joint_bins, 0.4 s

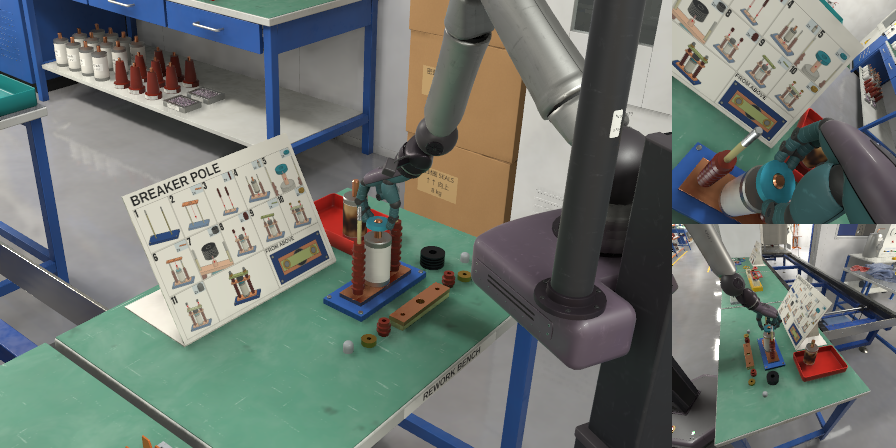R joints -12 50 -8 108 -48 -21 35, 555 103 969, 0 0 -100, 91 42 0, 40, tips 16 18 124, 24 73 125, 6 73 126, -10 43 56, -22 42 51. Torso joints 858. Camera -733 795 1756, 80 -37 -48, -42 -91 1

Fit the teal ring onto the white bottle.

125 137 124 126 137 121 122 113 127 116 130 129 134 129 128 135 129 128 128 128 128 128 128 128
